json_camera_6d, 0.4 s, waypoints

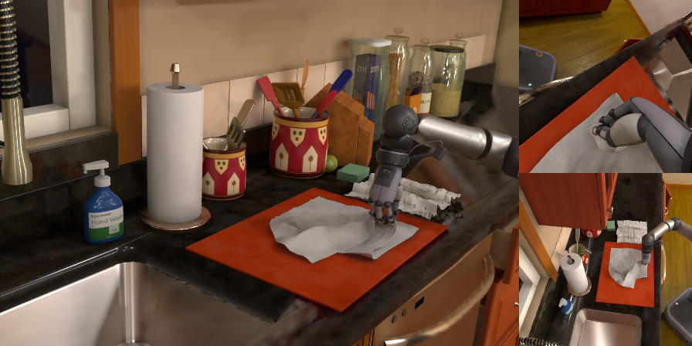R 268 95 1326, 19 77 61, -55 59 -59, 0, tips 16 35 104, 17 43 106, 3 40 106, -10 39 102. Camera 1487, 5 -94 -33
{"arm": {"position": [0.268, 0.095, 1.326], "rotation": [0.814, 0.222, -0.537, -0.550, 0.595, -0.586], "gripper": 0.000, "thumb": [0.016, 0.035, 0.104], "index": [0.017, 0.043, 0.106], "middle": [0.003, 0.040, 0.106], "ring": [-0.010, 0.039, 0.102]}}

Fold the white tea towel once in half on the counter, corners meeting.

{"arm": {"position": [0.296, 0.113, 1.374], "rotation": [0.817, 0.227, -0.530, -0.573, 0.419, -0.704], "gripper": 0.000, "thumb": [0.019, 0.072, 0.079], "index": [0.015, 0.019, 0.092], "middle": [0.005, 0.027, 0.098], "ring": [-0.011, 0.039, 0.102]}}
